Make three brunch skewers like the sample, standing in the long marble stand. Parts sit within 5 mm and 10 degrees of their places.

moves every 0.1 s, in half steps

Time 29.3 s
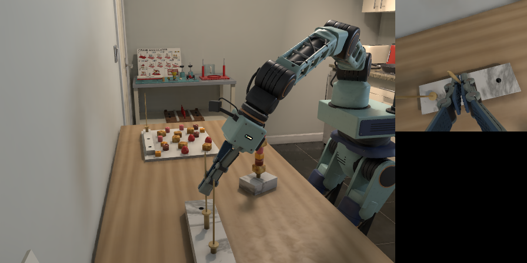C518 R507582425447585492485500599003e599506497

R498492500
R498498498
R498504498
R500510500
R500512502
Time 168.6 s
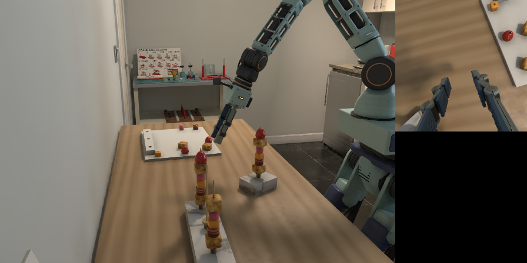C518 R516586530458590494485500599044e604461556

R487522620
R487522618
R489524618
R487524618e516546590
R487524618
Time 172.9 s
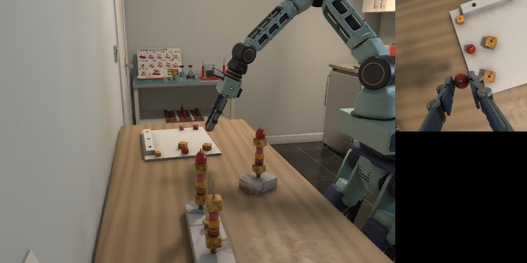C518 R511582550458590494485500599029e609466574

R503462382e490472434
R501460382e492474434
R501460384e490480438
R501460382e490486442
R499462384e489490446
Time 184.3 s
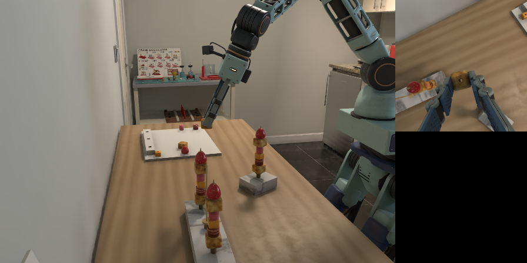C518 R509555475459591501502500600032e597462532

R499476376500488500500e464530445
R499484376498488500500e462536443
R497494376498488502500e466542435
R499500374498486502500
R499508386498488502500
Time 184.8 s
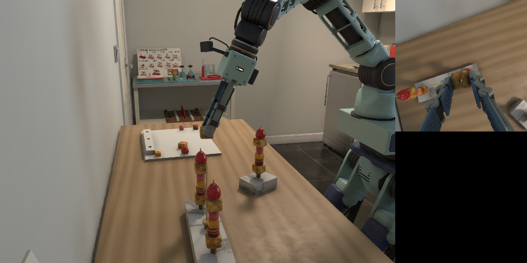C518 R509552441460592497491500600032e587473514

R499510406498490502500
R500508432500492502500
R499506460
R498502484
R500500496
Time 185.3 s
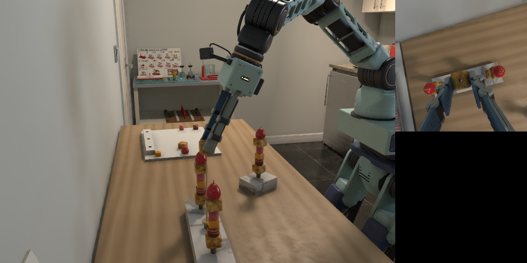C518 R508554425460591495486499599032e585481502

hold
hold
R500512500
R500522500
R498530500
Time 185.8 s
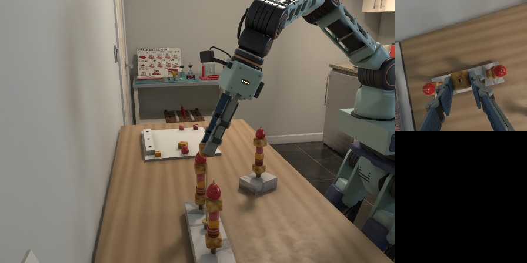C518 R509557425460591495486500599032e584481502

R498532502
R500538502
R500546500e488514504
R500566498e482524502
R500588500498500500500
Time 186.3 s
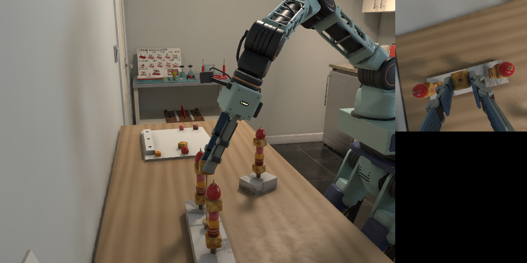C518 R508569425460591495486499599032e581485502

R500598500
R502596500
R502588500
R500574500
R500552500
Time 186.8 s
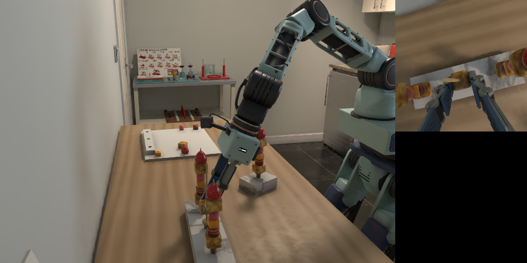C518 R508593425459591494486500599032e578493499

R502532500500500500512
R500512500
hold
R500500500
hold
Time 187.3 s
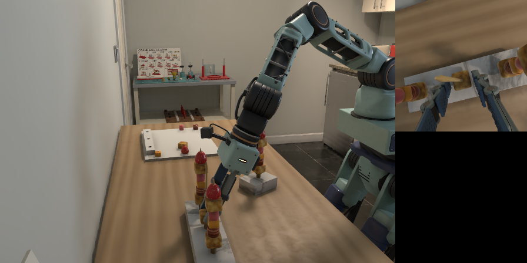C518 R508598425459591494486500599044e577495498

hold
hold
R512496504
R528490505e506480512
R550480511
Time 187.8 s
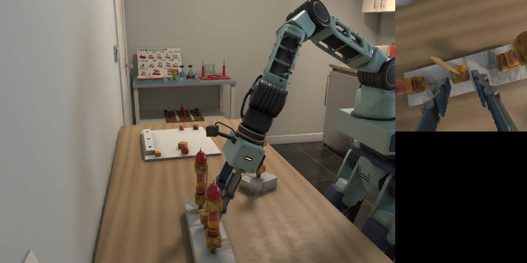C518 R513596426459591494486500599044e578493499

R567472520
R555464555500500498500
R530462591502502496493
R503464614e518442582
R491466618502504496500e516452586
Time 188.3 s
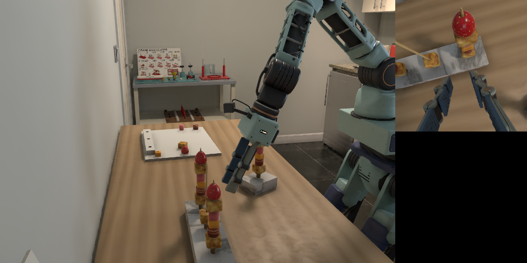C518 R522587446460591494486500599037e585475512

R485470620502504494500
R483472623
R483478622500504496500
R483484622500504496500e522478573
R483490620502504496500e520486571
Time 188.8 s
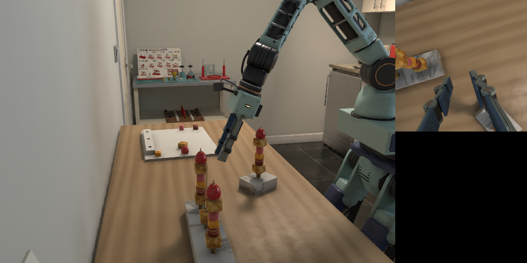C518 R517581480463593496489501599037e592465533

R481494625502504496500e520490569
R481498623e518492566
R483506622502504496500e516498564
R483510620e512506562
R483514624502504498500e512510566
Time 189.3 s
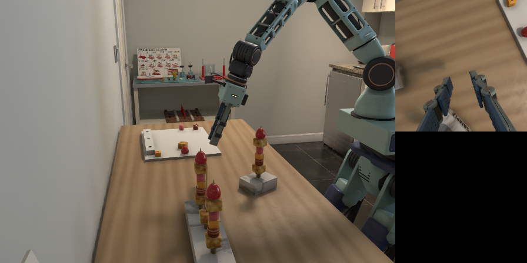C518 R513581513465594497492500600037e597464552

R483516624500504498500e510514566
R483516620500502496500
R483516620500502498500
R483516618502504498500
R483516622502504498500e508532564
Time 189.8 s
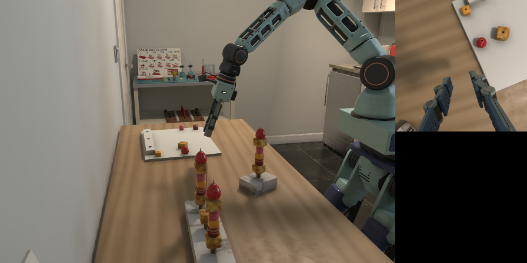C518 R508586546468595498495500600037e600469569

R483516620500504498500
R483516624500504498500
R481516623
R481516619502502498500e505546554
R483516622502504498500e505550554
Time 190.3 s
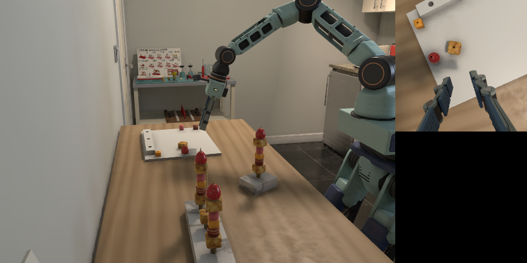C518 R504590580470595499498500600037e602481587

R483516620500504498500e503552548
R483516620502504498500e499554540
R483516624502504498500
R481516625
R481516621502502498500
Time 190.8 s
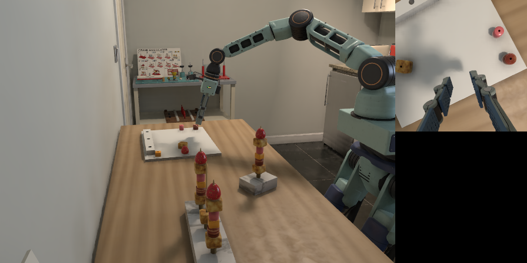C518 R499595614472596499500501600037e601497598

R481516621502504498500
R483514605
R486512590502504500500
R490508564
R493504536
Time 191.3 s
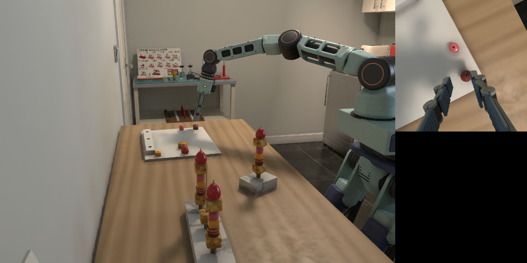C518 R496598637474597500503501600037e593516599

R496500516
R496500506502500500500
hold
hold
R500508500
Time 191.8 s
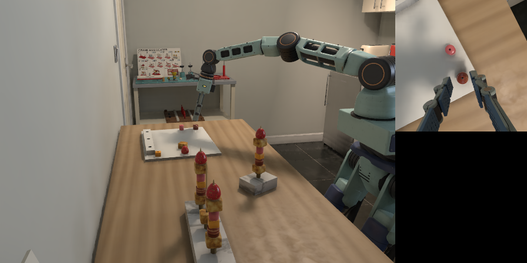C518 R496598639474597500502500600037e592518598

R500520500
R500536500
R500544500
R500540500
R500526500
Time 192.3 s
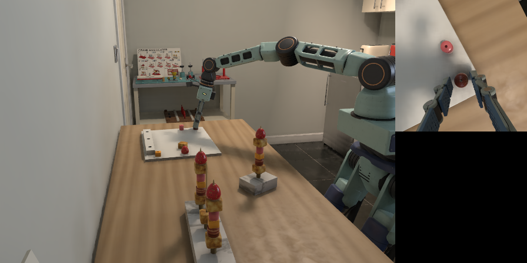C518 R496608639474597500503500600037e591522599

R500512500
hold
hold
R500500500500500500487
hold
hold
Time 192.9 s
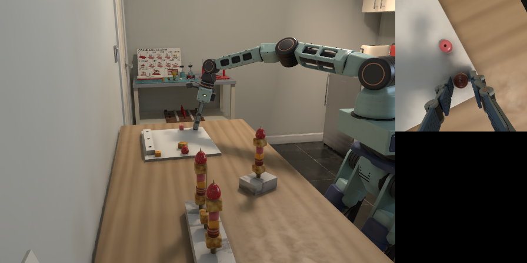C518 R496609639474597501503500600029e591523599

hold
hold
hold
R500486500e506496504
R500470498
R502444492
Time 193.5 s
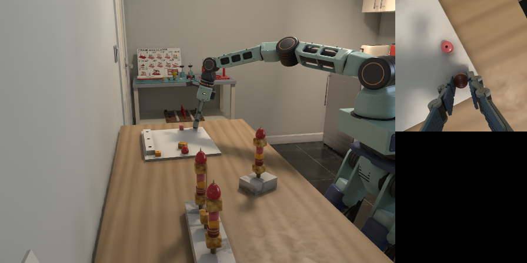C518 R496606639474597501503500600025e592522599

R501428478
R504432440
R507450404500498500500
R509462386500496498500e530420487
R509468380e520434481
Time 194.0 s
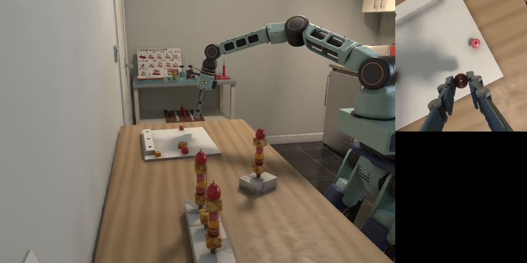C518 R497590620474596501501499600025e598501598

R507470380498496500500
R505468376498496500500
R507470380
R507472378498496498500
R507470382e499458460
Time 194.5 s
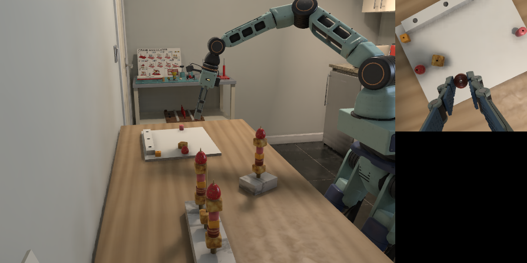C518 R499582587474596500499499600025e600484588

R507468378498496500500e497462460
R507470380e495464456
R507470382500496498500e491468452
R507470380
R507470380498496500500
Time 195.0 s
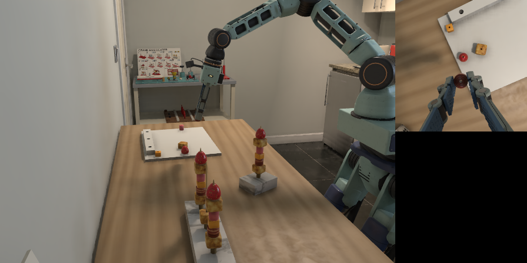C518 R500573554474597500496499600025e598474575

R507470380
R507470382e485484448
R505470380500496498500e483488450
R505470382e483490446
R507470382498496500500e482492444
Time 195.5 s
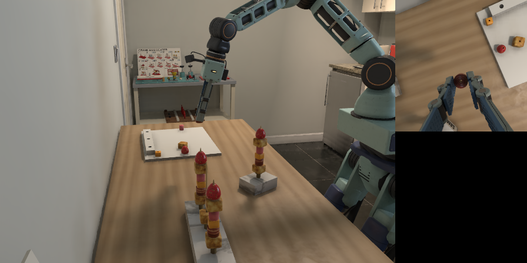C518 R502565521474597499493499600025e595469559

R507472382e483498446
R507472380500498500500e478502443
R507474380500496500500e476506439
R505476376e474508437
R505480378498496500500e474514433
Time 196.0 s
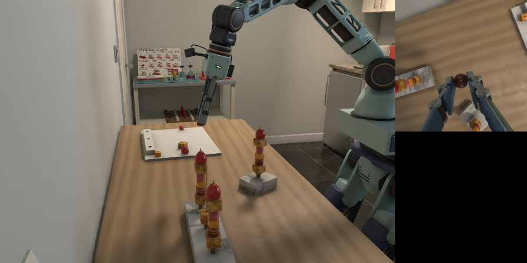C518 R504558488474597498491500600025e589469543

R505484376e474520429
R507488376500498502500e474526425
R507490374500496502500e474530419
R507494378e478534417
R505498380e482540410
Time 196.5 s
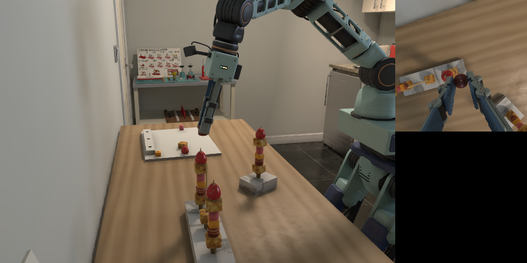C518 R506554454475597497488500599025e582477521

R505500380498496502500e485544406
R505500388e492546410
R505500406
R502500438500498502500
R501498460
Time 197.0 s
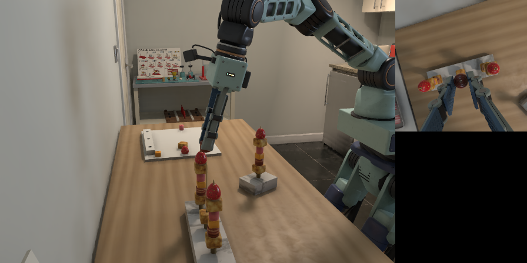C518 R507555427475597497486500599025e580489499

R500498482
R500500494498500500500
hold
hold
R502512502
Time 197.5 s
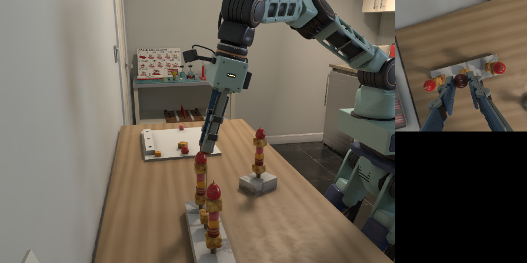C518 R507554425475597496485500599025e580491496

R502524504
R500530504
R500532500
R502546500
R500560500
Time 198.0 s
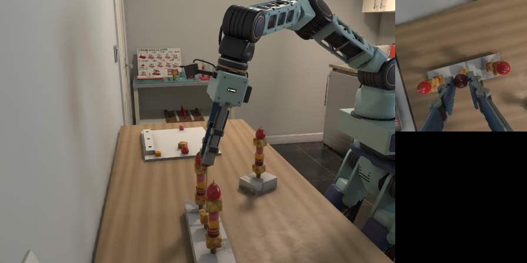C518 R508563425474597496485500599025e579492498

R500580500e484524506
R500598500e480534505
R500596500e482534500
R500582502
R502560502
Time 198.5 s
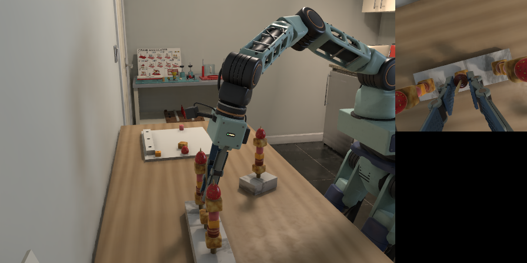C518 R508587426474597496486500599025e575500498

R500534500500500500511
R500516500
hold
hold
hold
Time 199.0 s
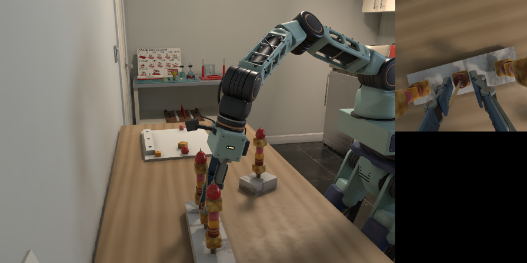C518 R508592426474597496486500599036e574501498

hold
R488494498
R472490495
R450484491
R432480494
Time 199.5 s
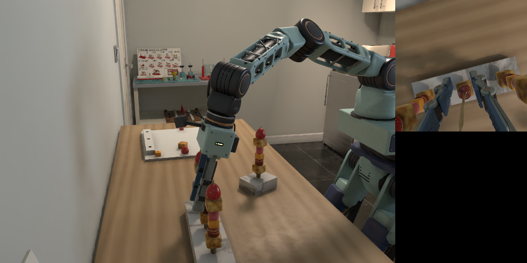C518 R500589424475597496486500599036e574506495

R429482530
R438494576
R451500609
R463506621500502502500e473458607
R471510623
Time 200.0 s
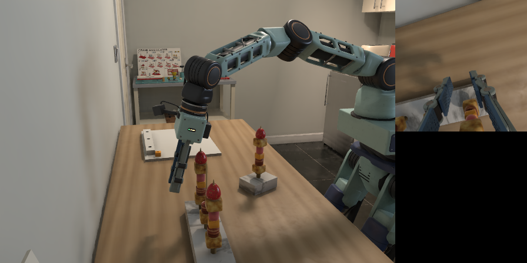C518 R486589448474597497486500599036e569507506

R473510623500502500500
R473510621
R473510621
R473510619500502498500
R473510619e498500576
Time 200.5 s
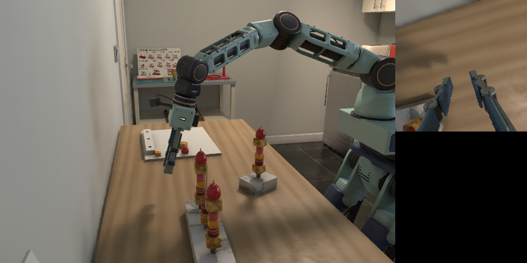C518 R479591481474597497488500599036e567500529

R473512621500502500500e498506576
R471512623
R473510619500502500500
R471510621
R471510623
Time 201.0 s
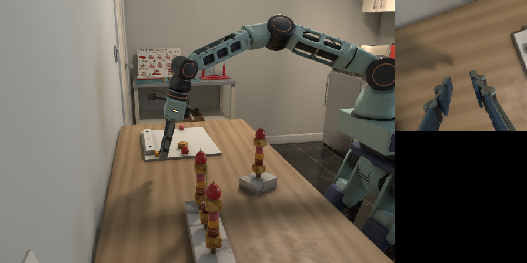C518 R471594514474597497489500599036e568503547

R471512623500502500500e501528554
R473512621e501532550
R473512621e497538542
R473508609502502500500e499538528
R477508597e496538518
